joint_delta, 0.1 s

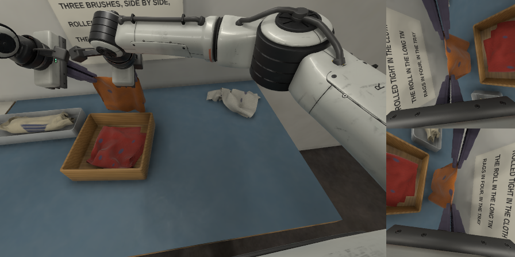R joints 96 -8 -98 56 62 -66 -12, 674 95 191, 65 6 -76, 76 -11 64, 4. L joints 87 46 -84 81 77 -54 -63, 694 231 191, 61 -24 -76, -76 11 -64, 4. Torso joints 375. Base. Head -10 50. Camera 146 -14 519, 63 -11 -77, -18 -98 0

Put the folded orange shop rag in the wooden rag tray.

R497500498502497501503501 L497501499502497504502500 E499500
